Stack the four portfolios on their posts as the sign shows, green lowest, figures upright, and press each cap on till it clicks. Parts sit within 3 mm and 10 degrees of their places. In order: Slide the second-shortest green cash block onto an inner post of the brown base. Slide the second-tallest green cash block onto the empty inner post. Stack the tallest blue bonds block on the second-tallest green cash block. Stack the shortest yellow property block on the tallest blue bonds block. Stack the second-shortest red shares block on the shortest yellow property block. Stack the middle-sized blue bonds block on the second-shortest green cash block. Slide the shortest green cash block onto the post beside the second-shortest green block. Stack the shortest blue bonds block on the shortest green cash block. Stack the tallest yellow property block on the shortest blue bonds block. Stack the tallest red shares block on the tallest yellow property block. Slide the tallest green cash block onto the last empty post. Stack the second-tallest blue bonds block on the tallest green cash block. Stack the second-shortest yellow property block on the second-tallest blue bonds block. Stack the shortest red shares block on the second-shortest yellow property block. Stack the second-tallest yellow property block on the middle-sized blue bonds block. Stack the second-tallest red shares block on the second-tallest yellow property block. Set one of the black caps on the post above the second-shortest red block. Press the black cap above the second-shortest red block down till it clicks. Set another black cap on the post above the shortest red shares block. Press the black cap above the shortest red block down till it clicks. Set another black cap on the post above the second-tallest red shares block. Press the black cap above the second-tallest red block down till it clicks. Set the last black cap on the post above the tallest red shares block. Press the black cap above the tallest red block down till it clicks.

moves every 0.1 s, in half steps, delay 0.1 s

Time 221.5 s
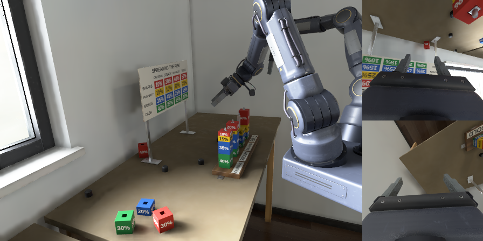C517 R631544611489599513424500435110e680484537 L528564526426567508488499401063e570474458

L399556501502490510500
L401556502502490510500
L403554501500488509500
L401556502500488509500
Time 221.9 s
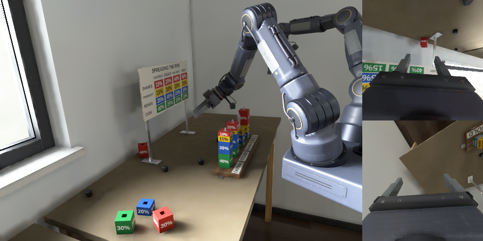C517 R631544611489599513424500435110e680484537 L507576526421561502497500400063e564482469

L402554505500490509500
L403554503500490509500
L403554501500488509500
L403554503503488508500
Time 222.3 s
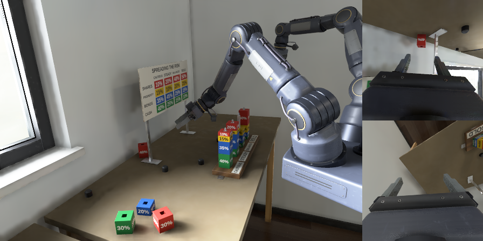C517 R631544611489599513424500435110e680483537 L485587526417556495506499400063e556494480

L403554503500490509500
L407554502500490509500
L413550503500490509500
L429540503499492506500
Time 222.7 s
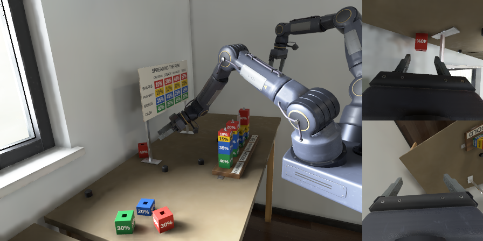C517 R631544611489599513424500435110e680483537 L465599527415551487515500401063e547511488

L455526502
L483510499502498501500
L498500499502500501500
hold
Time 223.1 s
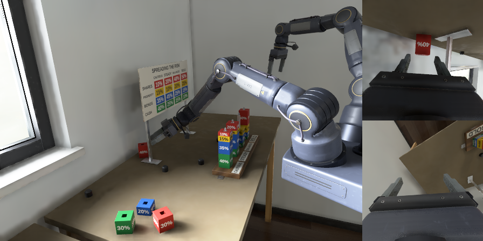C517 R631544611489599513424500435110e680483537 L456604527414549484518500402063e543522491

hold
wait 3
L503498499
hold
hold
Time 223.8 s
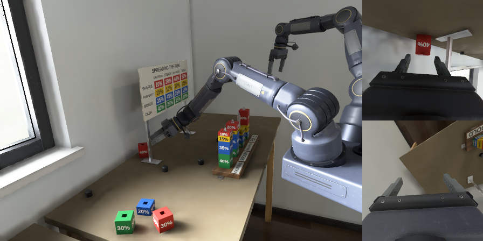C517 R631544611489599513424500435110e680483537 L456604527414549484518500402063e543522491

hold
L489512495
L476528494
L466540492
L466542494500500500491
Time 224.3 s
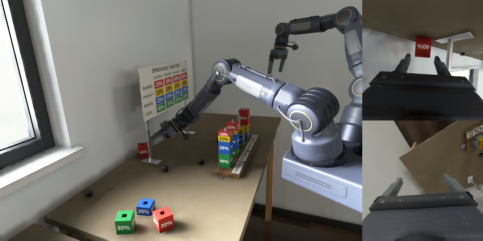C517 R631544611489599513424500435110e680483537 L454607527414549484518500402063e541525491

L470536493
L476528494
L487514494
L497504497
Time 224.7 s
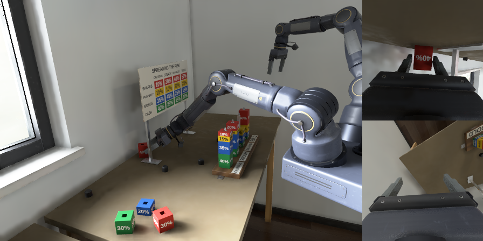C517 R631544611489599513424500435110e680483537 L447615526414549484518500402054e538535491

hold
L503498499500500500479
hold
hold
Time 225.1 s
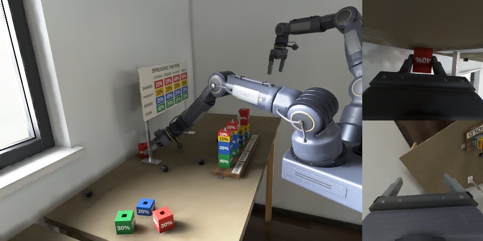C517 R631544611489599513424500435110e680483537 L447615525414549484518500402045e537535491

hold
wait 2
L518478499500506500500
L540456498500510500500e518434495
L566440499502512501500
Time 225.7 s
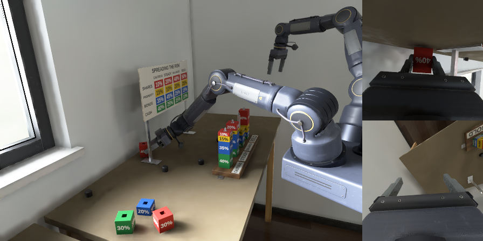C517 R631544611489599513424500435110e680483537 L449613526414549487515500401045e538533491

L583446495500514500500
L596448496500514500500
L597454497500514500500
L596456496499514502500
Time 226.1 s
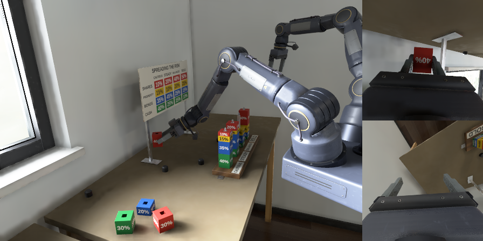C517 R631544611489599513424500435110e680483537 L467602526413549496505500400045e547513490

L598456495499514502500
L601456494500512500500
L598458495500512500500
L597458497500514500500
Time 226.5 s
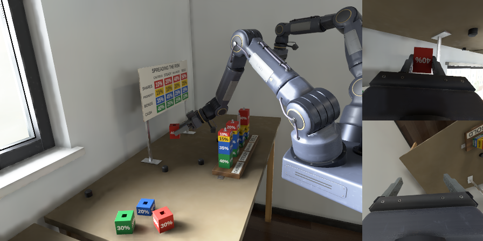C517 R631544611489599513424500435110e680483537 L489593525413549505494500400045e559499487

L600458496500514500500
L598460495500514500500
L597460497500514500500
L599458498500514500500
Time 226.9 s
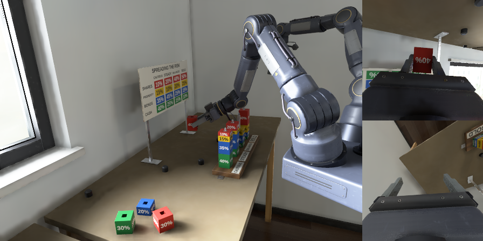C517 R631544611489599513424500435110e680484537 L510584525414549515483500401045e568488481

L599458498500512500500
L600458496500512500500
L598458495499514502500
L598460495500514500500
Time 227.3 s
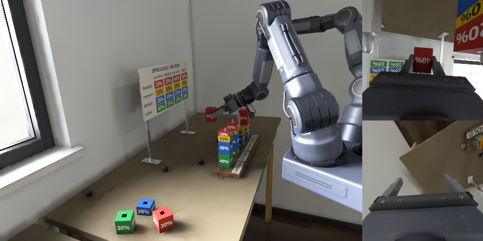C517 R631544611489599513424500435110e680484537 L531575525416549523473500404045e577480473

L600460496500514500500
L601462499500516500500
L598468502500516500500
L575486509500514500500
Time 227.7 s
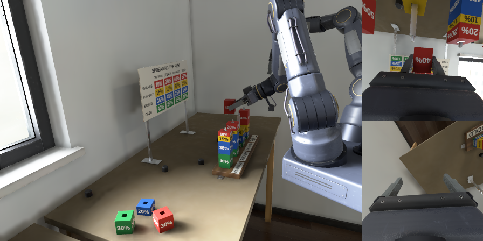C517 R631544611489599513424500435110e680484537 L553567526419549533462500407045e584474466

L544508515500510500500
L517512512500506500500
L502506505
hold
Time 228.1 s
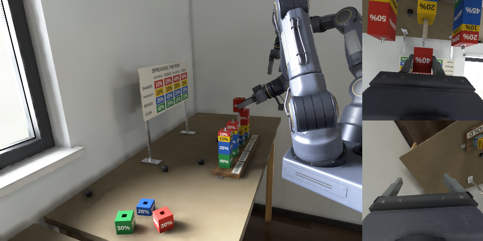C517 R631544611489599513424500435110e680484537 L562568528421549538456500410045e589475466

hold
hold
L499500497
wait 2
L497500497
L497502497
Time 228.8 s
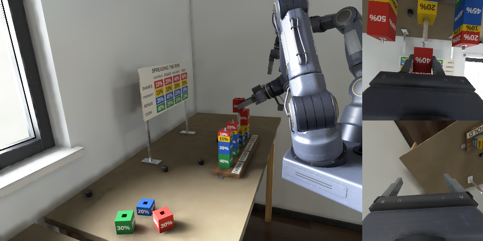C517 R631544611489599513424500435110e680484537 L561568529421549538456500410045e589475467

L497504497
L499508497
L501508498
L502508496
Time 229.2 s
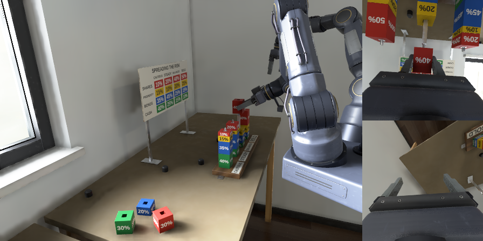C517 R631544611489599513424500435110e680484537 L561570529421549538456500410045e589475468

L500508496
L499510497
L499510497
L501508498
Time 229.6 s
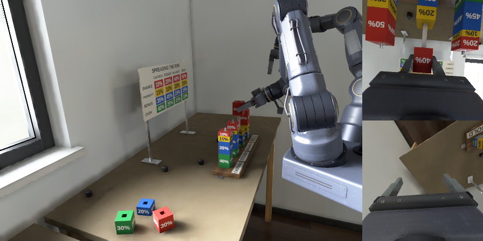C517 R631544611489599513424500435110e680484537 L561572528421549538456500410045e589476470

L501508498
L499508497
L499510497
hold
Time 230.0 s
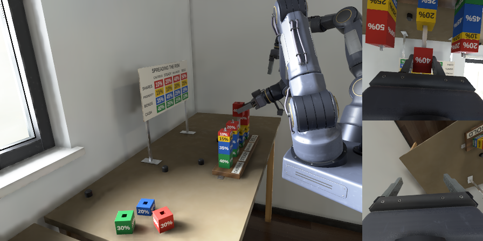C517 R631544611489599513424500435110e680484537 L561573528421548538457500410045e590477472

L498498499
hold
hold
hold
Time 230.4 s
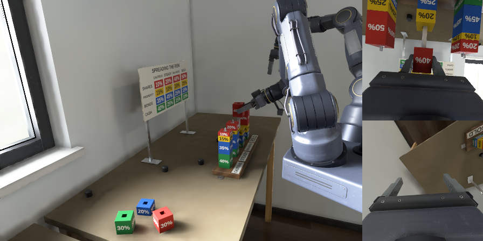C517 R631544611489599513424500435110e680484537 L561573528421549538456500410045e590477471

hold
hold
L501488498
L501478498500500500500
L499476497
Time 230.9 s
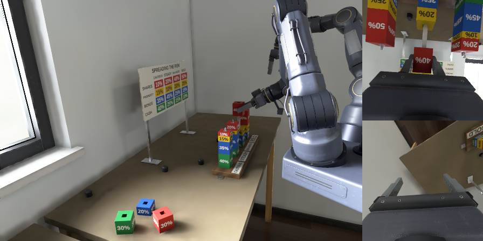C517 R631544611489599513424500435110e680484537 L561571528421549538456499410045e589476469

L499478497
L499486497
hold
hold
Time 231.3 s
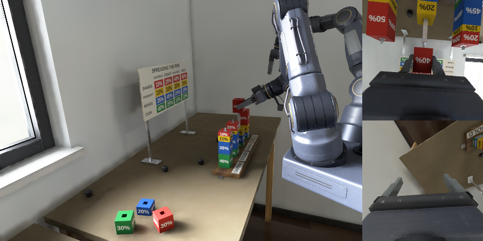C517 R631544611489599513424500435110e680484537 L561568529421549538456499410045e588475467

hold
hold
hold
L498498495
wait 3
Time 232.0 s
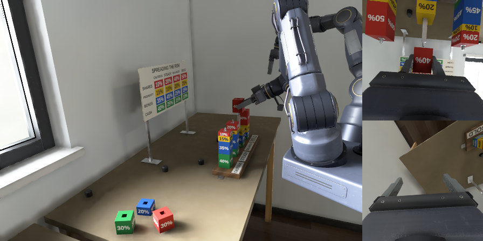C517 R631544611489599513424500435110e680484537 L561568528421549538456499410045e588475467

L499502497502500501500
L500504496503500503500
L501506494502500505500
L502508495
L500510496501500503500
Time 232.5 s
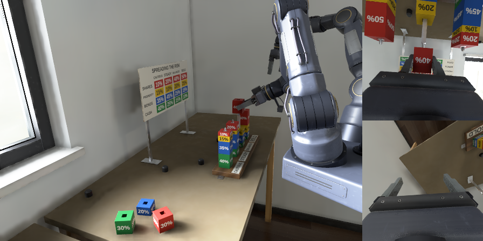C517 R631544611489599513424500435110e680484537 L561569528420547538457500410045e589475468

L499510497
L499510497
L501510498
L501510498
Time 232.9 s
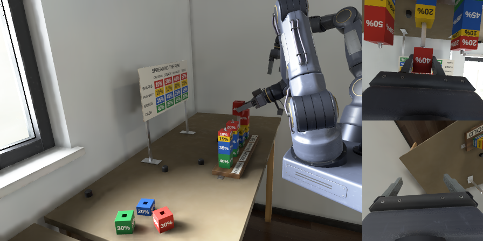C517 R631544611489599513424500435110e680484537 L561572528420546538457499410045e590477471

L499510497
L499508497
hold
hold
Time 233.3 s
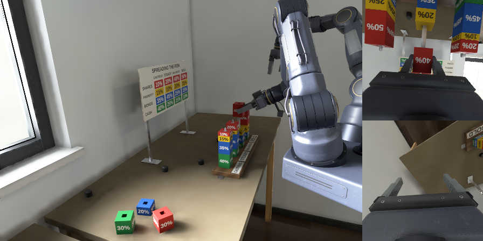C517 R631544611489599513424500435110e680484537 L561574528420546539456500410045e591478473

hold
L500498496500500500500
hold
L500508496
L498532495
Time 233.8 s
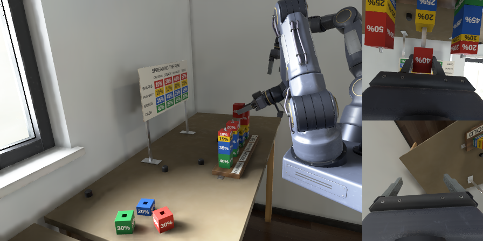C517 R631544611489599513424500435110e680484537 L561574528420546539456500410045e591478473

L497554497
L497562497
L500554496500500500518
L500530496
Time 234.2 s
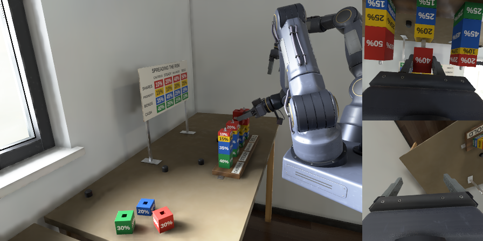C517 R631544611489599513424500435110e680484537 L561584528420546539456500410045e594484481

hold
hold
hold
hold
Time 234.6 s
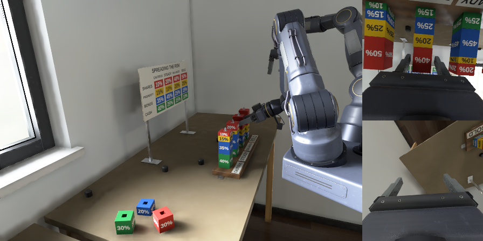C517 R631544611489599513424500435110e680484537 L561588528420546539456500410063e595486484

L499500497
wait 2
L499468497498500499500
L499434497
L499408497500502496500
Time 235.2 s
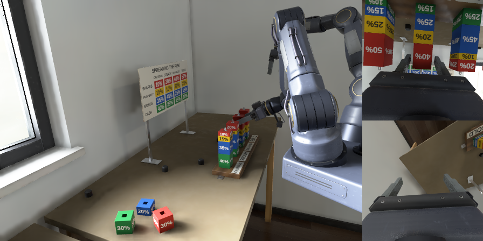C517 R631544611489599513424500435110e680484537 L561584528420546539456499410063e594485482

L498396495498504495500
L485402485494510489500
L468420473490516483500
L452456459486518478500
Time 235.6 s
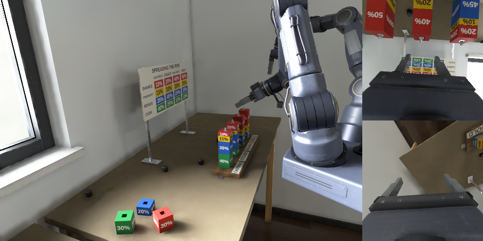C517 R631544611489599513424500435110e680484537 L559563526426553541451500413063e585472461

L447488452483520475483
L446512450481522474500
L447524448480524476500
L446528445479522478500
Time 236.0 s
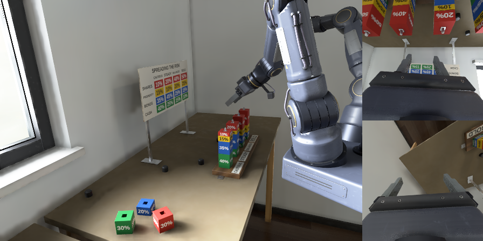C517 R631544611489599513424500435110e680484537 L548562516444571543438499421051e571469435

L446528445479522478500
L447528448478522480500
L448526449479522482500
L450526449477520483500
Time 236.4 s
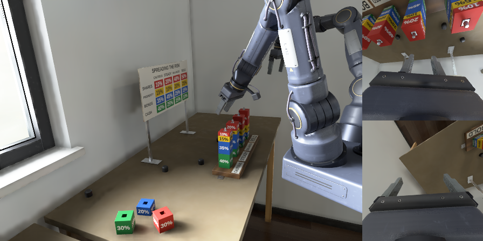C517 R631544611489599513424500435110e680484537 L535569503466586538425500434046e567470420

L448526449477520483500
L448530449475524482500
L451534452475524482500
L453544462472524483500
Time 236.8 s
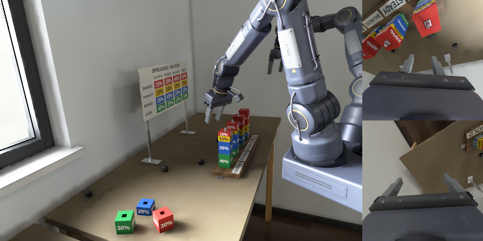C517 R631544611489599513424500435110e680484537 L524576493483595526416500446046e564471423

L455556473472524485500
L460574491473522488500
L469586510474520489500
L481588524477518492500
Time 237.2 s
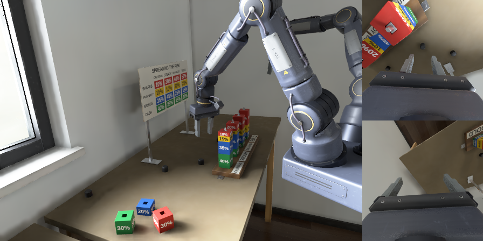C517 R631544611489599513424500435110e680484537 L515591491497600509408500461046e551478441

L488580527483514495500
L494554519490508498500
L499522508
L499502502500502500500
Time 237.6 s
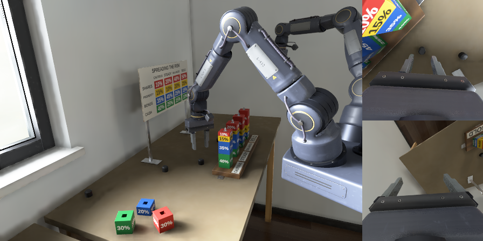C517 R631544611489599513424500435110e680484537 L513603495500600500406500467046e544485452

L501498498
hold
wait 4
L502498501
hold
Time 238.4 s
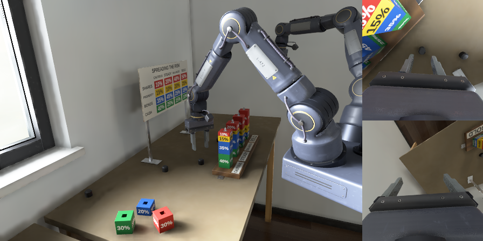C517 R631544611489599513424500435110e680484537 L513603495500600500405500468046e544486453

hold
hold
L503522499
L502546501
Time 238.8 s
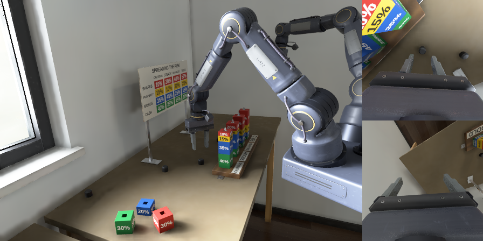C517 R631544611489599513424500435110e680484537 L513603495500600500405500468046e544486453

L502560501
L500560500500498500491
L501554498
L501542498
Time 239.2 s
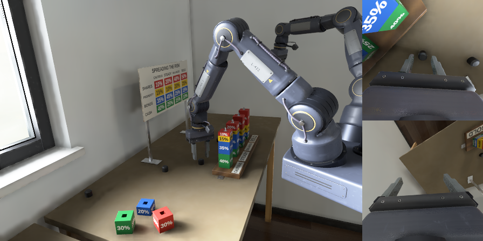C517 R631544611489599513424500435110e680484537 L513616496501600500406500467046e540492459

L501524498
hold
hold
L503498499500500500477
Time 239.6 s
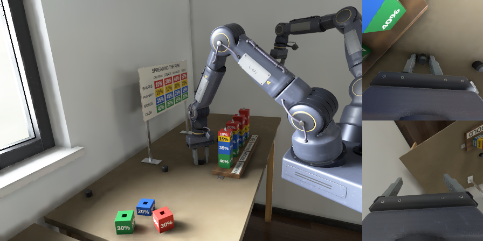C517 R631544611489599513424500435110e680483537 L513621496500600500406500467037e538496462

hold
L501498498
hold
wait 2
L502470496
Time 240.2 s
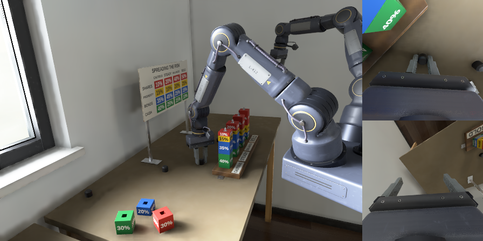C517 R631544611489599513424500435110e680484537 L513620496500600500406500467025e538495462

L502440495
L503414493
L506400492
L511394494
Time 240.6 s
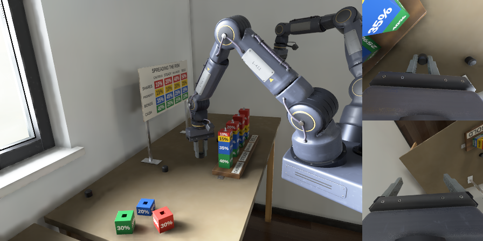C517 R631544611489599513424500435110e680483537 L514607495500600500406500467025e544486453

L519396496
L533404499500498500500
L546408505
L562422512500496500500
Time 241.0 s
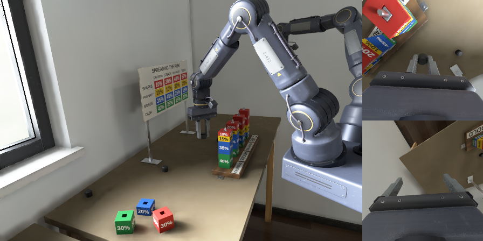C517 R631544611489599513424500435110e680484537 L519585495500600500406500466025e554476442

L580436518498494499500
L591456523498494499500
L594474524500494500500
L588490524500494500500
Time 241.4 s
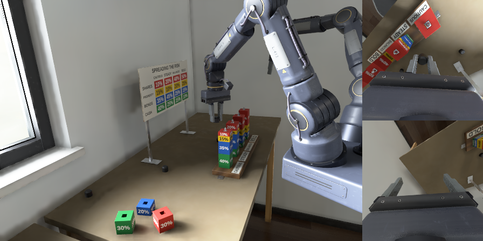C517 R631544611489599513424500435110e680484537 L533574499500600500407500463025e560473438

L576498521500494500500
L547502512
L518500504
L504500500501500498500
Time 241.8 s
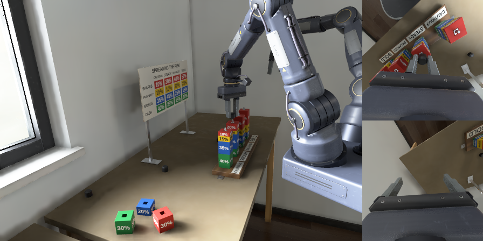C517 R631544611489599513424500435110e680484537 L549573503499600499409499459025e563472439

hold
L501498498
hold
hold
L501504498
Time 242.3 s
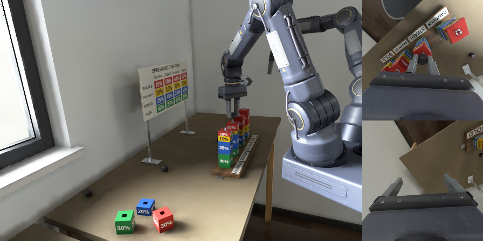C517 R631544611489599513424500435110e680484537 L549573503500600500409500459025e563472439

L502508496
L502508496
L501508498
L501508498
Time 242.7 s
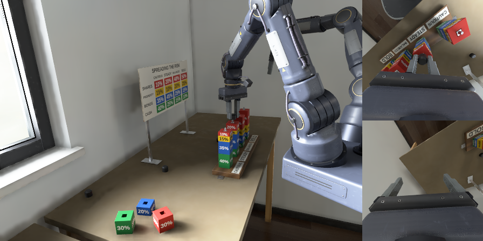C517 R631544611489599513424500435110e680484537 L549575503500600500409500459025e563472440

L501510498
L501508498
L503510499
hold
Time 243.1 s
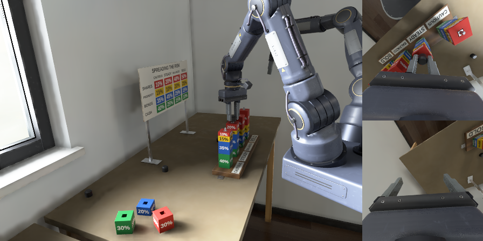C517 R631544611489599513424500435110e680484537 L549577503500600500409500459025e563472441

hold
hold
L503504497
L503510497
L503514497
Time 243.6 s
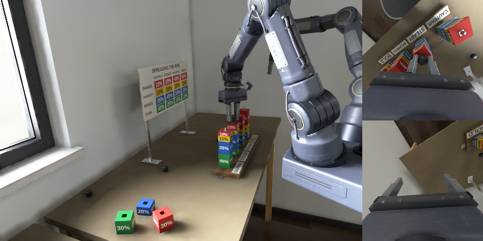C517 R631544611489599513424500435110e680484537 L549577503500600500409500459025e563472442

L503516497
L503520497
L503520497
hold
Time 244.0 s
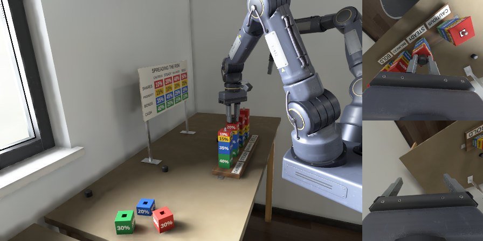C517 R631544611489599513424500435110e680484537 L549578503499600500409500459026e562472442

hold
hold
L503504497
L503500497500500500513
L503498497
